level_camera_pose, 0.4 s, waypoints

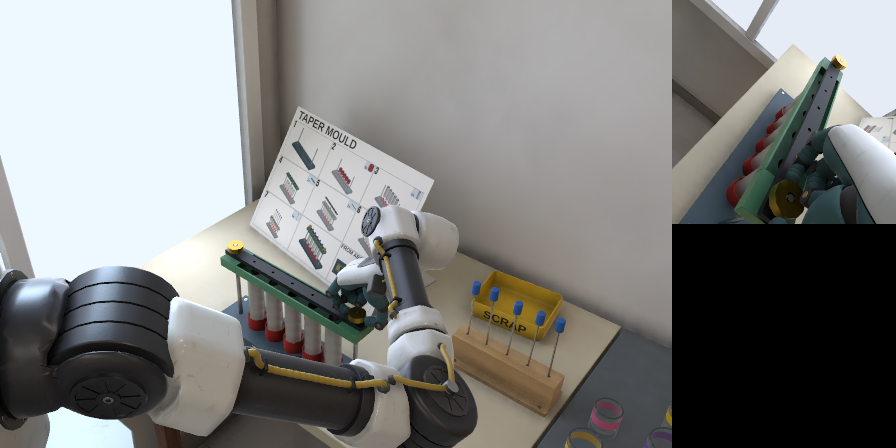R 47 782 867, 1 100 -1, -81 1 59, 17, tips 17 24 107, 17 69 108, 7 44 72, -10 40 64, -21 39 58. Base. Camera 1729, 1 56 83, 100 -1 0
R512696467501600499419501559017t500500500i500500500m500500500r500500500l500500500 B500500500

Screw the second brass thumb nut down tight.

R511695467500600500401500512000t500506500i500497500m500500503r500500502l500500502
